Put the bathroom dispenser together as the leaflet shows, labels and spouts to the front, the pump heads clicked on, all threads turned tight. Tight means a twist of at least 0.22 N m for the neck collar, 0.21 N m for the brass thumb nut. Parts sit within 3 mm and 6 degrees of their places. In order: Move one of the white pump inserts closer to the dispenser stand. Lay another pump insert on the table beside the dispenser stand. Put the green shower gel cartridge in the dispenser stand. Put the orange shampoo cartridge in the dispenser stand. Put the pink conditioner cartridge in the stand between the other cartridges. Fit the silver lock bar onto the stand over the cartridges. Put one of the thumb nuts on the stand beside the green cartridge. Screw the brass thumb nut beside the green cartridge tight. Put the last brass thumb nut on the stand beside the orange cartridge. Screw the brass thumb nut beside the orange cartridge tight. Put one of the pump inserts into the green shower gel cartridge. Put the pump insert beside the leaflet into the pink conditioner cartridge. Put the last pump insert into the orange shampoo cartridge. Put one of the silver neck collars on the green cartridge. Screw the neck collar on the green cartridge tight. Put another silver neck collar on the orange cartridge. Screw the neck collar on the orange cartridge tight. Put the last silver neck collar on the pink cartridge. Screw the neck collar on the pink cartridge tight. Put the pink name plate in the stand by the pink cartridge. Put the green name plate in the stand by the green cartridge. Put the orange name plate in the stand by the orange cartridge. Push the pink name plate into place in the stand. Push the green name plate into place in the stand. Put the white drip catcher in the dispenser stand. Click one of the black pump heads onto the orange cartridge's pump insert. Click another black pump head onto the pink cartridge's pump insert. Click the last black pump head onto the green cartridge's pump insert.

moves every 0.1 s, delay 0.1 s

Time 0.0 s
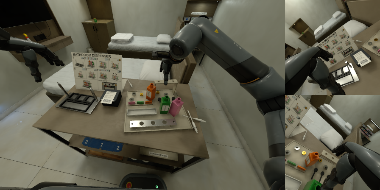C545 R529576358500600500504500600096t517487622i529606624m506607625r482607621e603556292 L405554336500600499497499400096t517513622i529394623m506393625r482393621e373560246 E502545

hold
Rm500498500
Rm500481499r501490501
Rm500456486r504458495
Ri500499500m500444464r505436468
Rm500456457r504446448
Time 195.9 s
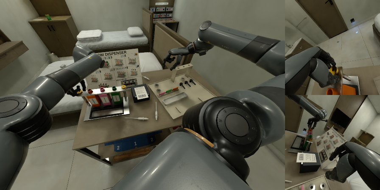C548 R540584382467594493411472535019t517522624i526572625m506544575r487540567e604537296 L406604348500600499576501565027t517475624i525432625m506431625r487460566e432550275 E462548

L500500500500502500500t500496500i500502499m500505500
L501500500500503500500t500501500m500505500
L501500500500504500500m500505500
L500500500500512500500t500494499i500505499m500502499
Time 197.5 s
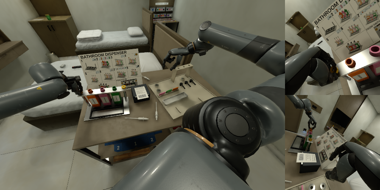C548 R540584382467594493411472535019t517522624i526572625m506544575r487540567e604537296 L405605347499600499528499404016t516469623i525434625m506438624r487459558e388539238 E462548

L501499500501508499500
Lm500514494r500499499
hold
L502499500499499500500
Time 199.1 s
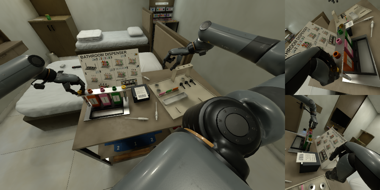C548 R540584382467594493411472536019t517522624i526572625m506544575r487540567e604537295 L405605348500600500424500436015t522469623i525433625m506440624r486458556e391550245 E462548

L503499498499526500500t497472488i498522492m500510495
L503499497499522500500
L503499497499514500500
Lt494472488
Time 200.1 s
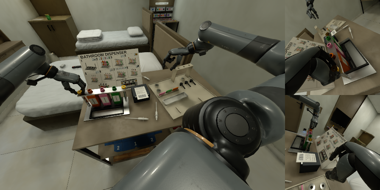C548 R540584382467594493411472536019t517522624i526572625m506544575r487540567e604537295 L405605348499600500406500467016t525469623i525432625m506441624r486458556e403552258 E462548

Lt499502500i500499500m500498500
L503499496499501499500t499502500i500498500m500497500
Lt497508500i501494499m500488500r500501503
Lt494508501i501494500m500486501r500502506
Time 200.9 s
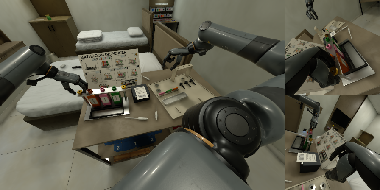C548 R540584382467594493411472535019t517522624i526572625m506544575r487540567e604537296 L405604348500600500405500468037t518479624i526426625m506425625r487460564e402552259 E462548

hold
Lt499500500
L501496499
L500490500
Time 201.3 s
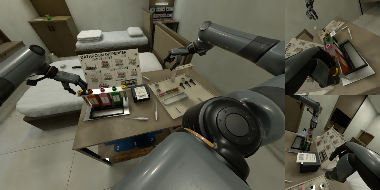C548 R540584382467594493411472535019t517522624i526572625m506544575r487540567e604537296 L405604347500600499405500468035t517479624i526428625m506428624r487460566e402552259 E462548

L500485500e500489501
L500483500
L500485500
L500492500
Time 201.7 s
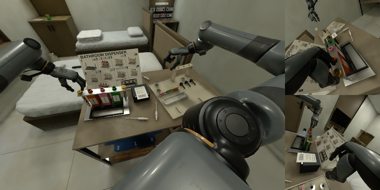C548 R540583382467594493411472535019t517522624i526572625m506544575r487540567e604537296 L405598347500600500405500468035t517479624i526428625m506428624r487460566e402548258 E462548

hold
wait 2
Li500499500
Lt500506501i501492502m500507497
Lt500517501i502481502m500521483
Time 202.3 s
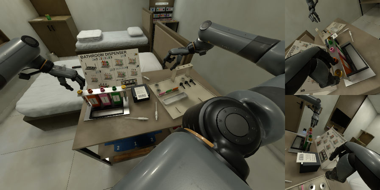C548 R540583382467594493411472535019t517522624i526572625m506544575r487540567e604537296 L405597348500600500405500468035t517479624i526428625m506428624r487460566e403547258 E462548

Lt500528499i503472499m500525466
Lt500528497i502475497m500520459
Lm500509471
Lm500503484
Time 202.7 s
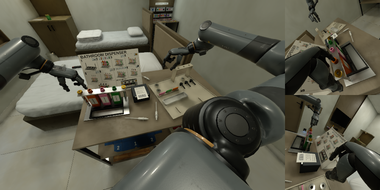C548 R540583382467594493411472535019t517522624i526572625m506544575r487540567e604537296 L405597347500600499405500468059t517503624i528401625m506453592r487460566e403547258 E462548

Lm500501493
hold
Lt500501500m500500498
hold
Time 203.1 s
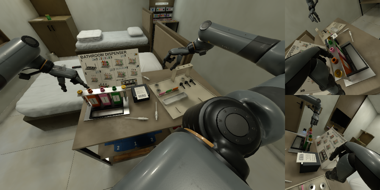C548 R540583382467594493411472535019t517522624i526572625m506544575r487540567e604537296 L405597347500600499405500468070t517512622i529395624m506456576r487460566e403547258 E462548

hold
hold
L512500497501500500500t500496501i499504501
L525500495502501500500t500490502i499510501
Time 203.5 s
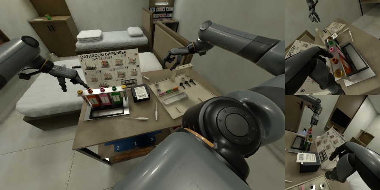C548 R540583382467594493411472535019t517522624i526572625m506544575r487540567e604537296 L406597347500600500405500468071t517513622i529395624m506456575r487460566e403547258 E462548

L537501491504501500500t500489502i499511501
L548501489505501499500t500488501i499512500
L554503488505501499500t500488500i499512500e486499484
L556504488505501499500t500490500i499512500
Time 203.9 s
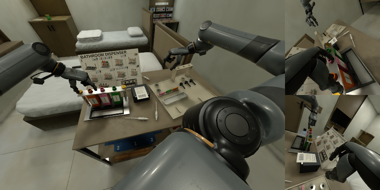C548 R540583382467594493411472535019t517522624i526572625m506544575r487540567e604537296 L424597344500600506405502470051t517500624i528409625m506456575r487460566e395549250 E462548

L556508488506501498500t500490500i499512500
L555511488506502498500t500489500i499512500
L554514489505502499500t500490500i499512500e501502501
Re500498499 L554517489505501499500t500492500i499511500e503501504
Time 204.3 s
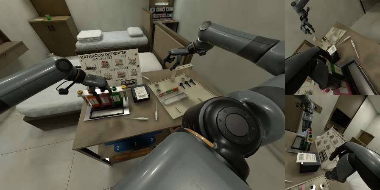C548 R540584382467594493411472535019t517522624i526572625m506544575r487540567e604537296 L449601339502599514404506472030t517487624i526424625m506456575r487460566e392550246 E462548

L553519489506501499500t500493500i500505500e504503506
L552521489506502498500t500492500i500504500e506505508
L552523489506502498500t500499499i499505499
L552522489506501499500t501488497i499515496m500500497r500500498
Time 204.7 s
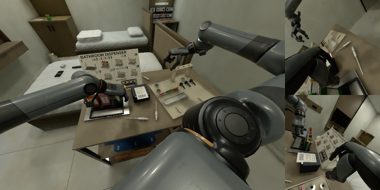C548 R540584382467594493411472535019t517522624i526572625m506544575r487540567e604537296 L472610335504597522404509474017t517478624i525432625m506456575r487460566e394551249 E462548

L552522489506501499500t500497500i500501500m500500499r500500501
L552522489506501499500t501490498i500507498m500500499r500500499
L552522489505502499500t500502501i501492502m500500502r500500501
L551521490506502499500t499502501m500500501
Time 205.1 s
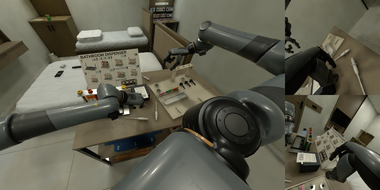C548 R540584382467594493411472535019t517522624i526572625m506544575r487540567e604537296 L496620330505595530403512477006t518471623i525440623m506456574r487460566e400555257 E462548

L550520491506501499500t499504501
L547519491506500499500
L537517493504500499500
L524515495503500500500
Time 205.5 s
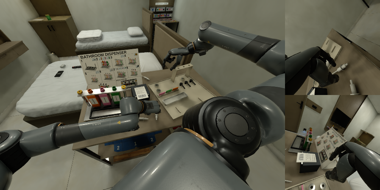C548 R540584382467594493411472535019t517522624i526572625m506544575r487540567e604537296 L517628326507593537403515480013t517474623i525433625m506456575r487459566e412571262 E462548

L511509498502500500500
hold
L499500501
hold
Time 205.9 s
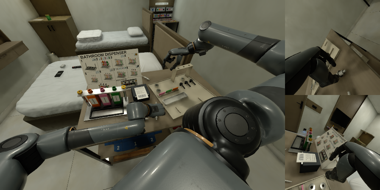C548 R540584382467594493411472535019t517522624i526572625m506544575r487540567e604537296 L522631326507592539403516480013t517474623i525433625m506456575r487459566e417578262 E462548

L500500500
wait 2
L499508500
L499516501501500500500
L500517501
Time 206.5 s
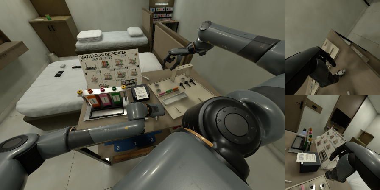C548 R540584382467594493411472535019t517522624i526572625m506544575r487540567e604537296 L522633326507592539403516480013t517474623i525433625m506456575r487459566e417579262 E462548

L500514500
L500508499
hold
hold
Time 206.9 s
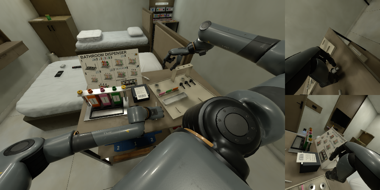C548 R540584382467594493411472535019t517522624i526572625m506544575r487540567e604537296 L522639326507591540403516480013t517474623i525433625m506456575r487459566e418583261 E462548

hold
Lt500495500i500505500
hold
Lt500495500
Lt500496500i500505500
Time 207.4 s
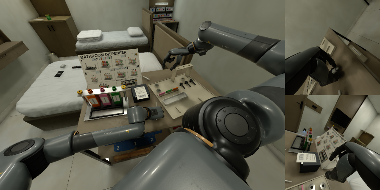C548 R540584382467594493411472535019t517522624i526572625m506544575r487540567e604537296 L522639326507591540403516480007t517470623i525437625m506456575r487459566e418583261 E462548

Lt500497500i500505500
Lt500497500i500505500
Lt500496500i500505500
Lt500498500i500503499
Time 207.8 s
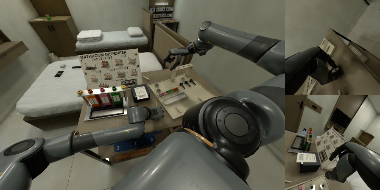C548 R540584382467594493411472535019t517522624i526572625m506544575r487540567e604537296 L522639326507591540403516480002t517468624i525441625m506456575r487459566e418583261 E462548

Lt501493498i499508497m500500498r500500498
Lt502487495i499514494m500500497r500500497
L500495500t502485495i499515494
L500485500t503485495i499515494m500500497r500500497
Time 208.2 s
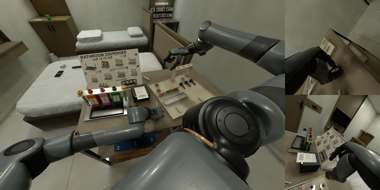C548 R540584382467594493411472535019t517522624i526572625m506544575r487540567e604537296 L522639326507591540403516480000t516466623i524443625m506456573r487459564e418583261 E462548

L500477500499500499500m500500497r500500497
L499474500i499515494m500500497
L495470503495497498500m500500497r500500497
L490462506489492494500
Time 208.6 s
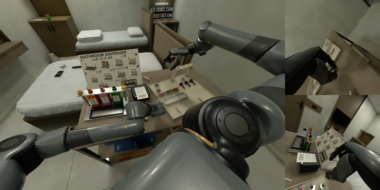C548 R540584382467594493411472535019t517522624i526572625m506544575r487540567e604537296 L521629326508592538404517479000t515466623i524444625m506456569r487459561e416578262 E462548

L486454508485489491500m500500497r500499497
L482449510482488490500
L481446510480487490500m500500497r500499498
L481446510480487489500
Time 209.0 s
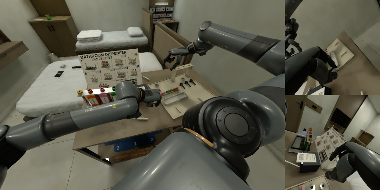C548 R540584382467594493411472535019t517522624i526572625m506544575r487540567e604537296 L515608329516597517412522459000t515466623i524444625m506456566r487459558e411566263 E462548

L481447510480487489500
L481447510480487489500m500499498r500499499
L480447511480487490500
L479448511480487490500e497482499
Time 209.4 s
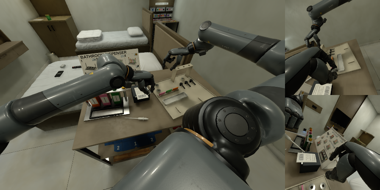C548 R540584382467594493411472535019t517522624i526572625m506544575r487540567e604537296 L507584333531595493426520436000t515466623i524444625m506455564r487458557e407557262 E462548

L472457513480487489500e495486497
L462473518481487489500
L454487522481487490500
L449497524481487490500
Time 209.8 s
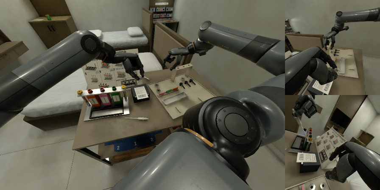C548 R540584382467594493411472535019t517522624i526572625m506544575r487540567e603537296 L493568339550583474443508418000t515466623i524444625m506455563r486457556e405552261 E462548

L448501525481487490500
L449502524481487490500
L450503523482488490500t505485496e503500502
L450503523482488490500e507495506
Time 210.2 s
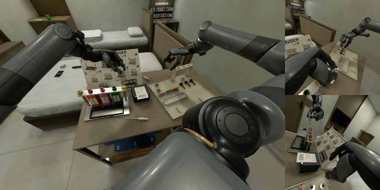C548 R540584382467594493411472535019t517522624i526572625m506544575r487540567e604537296 L471567350568564464461490409000t515466623i524444625m506455563r486457556e404555260 E462548

L457501520484489492500
L468501515489492494500
L480501509493495497500
hold
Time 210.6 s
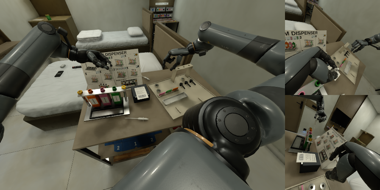C548 R540584382467594493411472535019t517522624i526572625m506544575r487540567e604537296 L455568357580547463472474408000t516466623i524443625m506455563r486457556e408553263 E462548

L499499501
hold
L500500500
hold
hold
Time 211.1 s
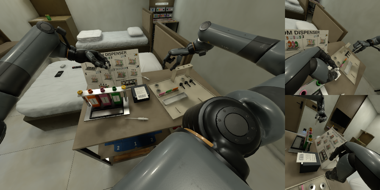C548 R540584382467594493411472535019t517522624i526572625m506544575r487540567e604537296 L454568358580547463473473408000t516466623i524443625m506455563r486457556e409552264 E462548

hold
L500500499499500501500
L500500499498500501500
L500501500497500501500
L500501500497500502500
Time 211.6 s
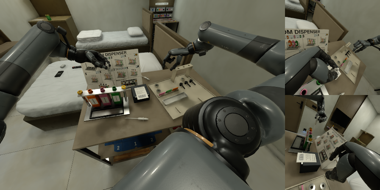C548 R540584382467594493411472535019t517522624i526572625m506544575r487540567e604537296 L454568358580547462473471408000t516466623i524443625m506455563r486457556e410552264 E462548

L500501500498500502500
L499502500498500502500
L499505500
L500509500
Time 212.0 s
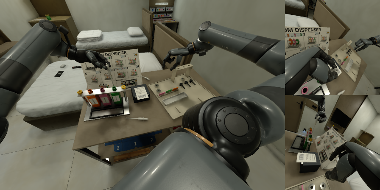C548 R540584382467594493411472535019t517522624i526572625m506544575r487540567e604537296 L453569358578548460474467409000t516466623i524443625m506455563r486457556e411551265 E462548

L500511499
L500510499
L500506500
hold
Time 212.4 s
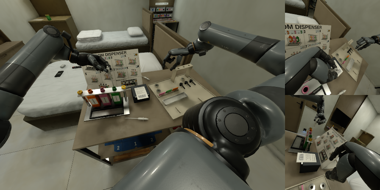C548 R540584382467594493411472535019t517522624i526572625m506544575r487540567e604537296 L453574357578548460474467409000t516466623i524443625m506455563r486457556e411553265 E462548

hold
hold
L500511500
L500523500499500500500
L500530500t506485495
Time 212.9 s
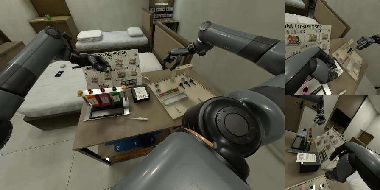C548 R540584382467594493411472535019t517522624i526572625m506544575r487540567e604537296 L453576358578548460474467409000t516466623i524443625m506455563r486457556e411554265 E462548

L500532500
L500531500e502512500
L500527500e503508502
L500520500
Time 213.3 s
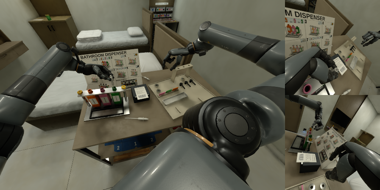C548 R540584382467594493411472535019t517522624i526572625m506544575r487540567e604537296 L454589358578547459474466410000t518466624i524443625m506455563r486457556e412560265 E462548

L500515499
L499512500
L500512500t503485495
L500512499
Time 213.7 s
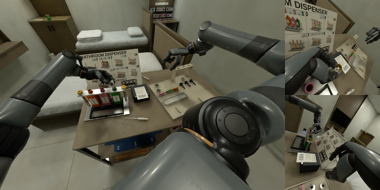C548 R540584382467594493411472535019t517522624i526572625m506544575r487540567e604537296 L454597358578547459474466410000t518466624i524443625m506455563r486457556e413563265 E462548

L500512499
L500507500
hold
hold
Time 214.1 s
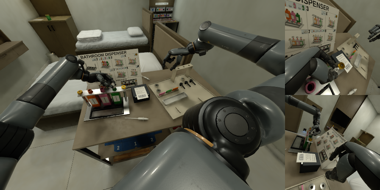C548 R540584382467594493411472535019t517522624i526572625m506544575r487540567e604537296 L454601357578547459474466410000t517466623i524443625m506455563r486457556e414565265 E462548

R495507506503496499500t500504500i499496500 Lt503489496i499512495
R490516514507492498500t501507499i500493499m500500499 Lt501496499i500504499
R484525522512488497500t500503500i500497500m500501500 Lt500501500i500499500
R481531527515486496500i500499500m500501500 Lt500501500
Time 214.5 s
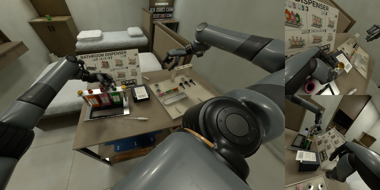C548 R538587385469595496409471529015t517525624i525568625m506544575r487540567e601536301 L454601358578547460474466410001t517466623i524443625m506455563r486457556e414565266 E462548

R482528524513487495500m500500501 Lt500502500i500498500
R485522519511489496500 Lt500502500i500498500
R488519516511490497500 Lt501505500i501494500m500500502r500501502
R490517515510491497500e482498521 L500498499t501506500i501493500m500501506r500501505
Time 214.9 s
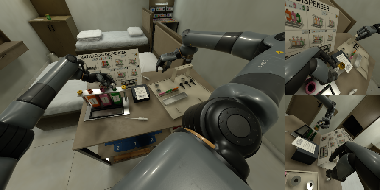C548 R531599395474596508404474504014t517525624i525567625m506544575r487540567e592531315 L454601357578547460474466410004t516469624i525440625m506455563r486457556e414565265 E462548

R492515512507493498500e488505515 L500496500t500504500m500500506r500503506
R493513509505495498500e493508511 L500494500m500500506r500502506
R494510508505495499500 L501492499m500500506r500501505
R495510507505495499500 L500492499r500500504
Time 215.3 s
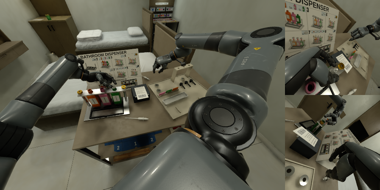C548 R526606401476596516403477490014t517525624i525567625m506544575r487540567e585532322 L454600357578547459474466410012t517473624i525434625m506455569r487460562e414564265 E462548

R493509508505495498500 L500493500m500501504
R494510508505496498500 L500493500
R491517514508493497500e488513514 L500487500m500500501
R484527523513487496500e479525522 L500476499
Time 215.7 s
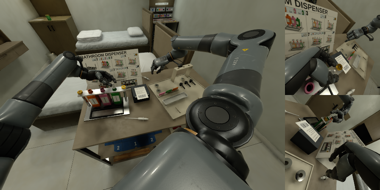C548 R524611405476595521404480481014t517525624i525567625m506544575r487540567e581534326 L454597357578547460474466410012t517474624i525433625m506456574r487460566e413563265 E462548

R480535528516483495500e473533524 L499463499
R479537530517483495500e470537522 L498452499
R482532525515486495500 L489451493501500501500
R488525518511490497500e478528510 L475458482503500503500e475482483
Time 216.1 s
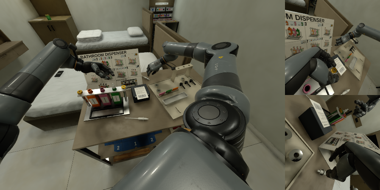C548 R516624417475590536410493456014t517525624i525567625m506544575r487540567e570547336 L453581357578547460474466410012t517474624i525433625m506456575r487460566e411556264 E462548

R493515510507494498500e487520505 L462472473505500505500e466489472
R497506503e496509501 L454487469507500506500e465497467
L451496468508500507500
L451499467507500508500
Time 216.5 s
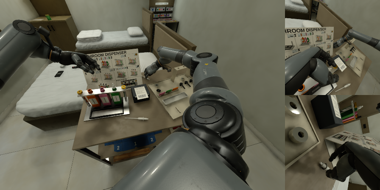C548 R512632423474587543415501447014t517525624i525567625m506544575r487540567e563556339 L438569348575556464477471407012t517474624i525433625m506456575r487460566e398552254 E462548

L451499468507500508500
L451499468508500508500e479499464
L451498467508500508500e481496462
L451498467507500508500
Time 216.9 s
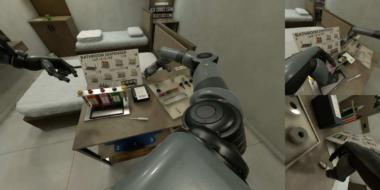C548 R512632423474587543415501447014t517525624i525567625m506544575r487540567e563556339 L416569333567569472481480404012t517474624i525433625m506456575r487460566e386552236 E462548

L451499468507500508500
L451499468507500508500
L451499468507500508500
L451499468507500508500e496496469
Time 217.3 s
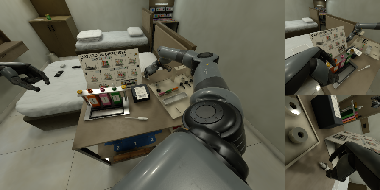C548 R512632423474587543415501447014t517525624i525567625m506544575r487540567e564556339 L394568319558579481483489402012t517474624i525433625m506456575r487460566e380551221 E462548

L452500467507500508500e495495472
L452499467507499508500e497496473
L451499468507499507500e499498477
L451499468507500507500e500498481
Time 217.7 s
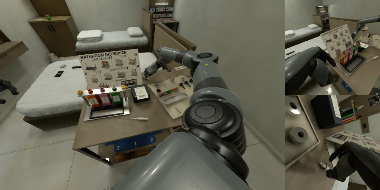C548 R512632423474587543415501447014t517525624i525567625m506544575r487540567e563556339 L372569305548587491485498401012t517474624i525433625m506456575r487460566e378550207 E462548

L453500469507500508500e500496483
L456499471507500508500
L463499475505500506500
L473500482504499504500
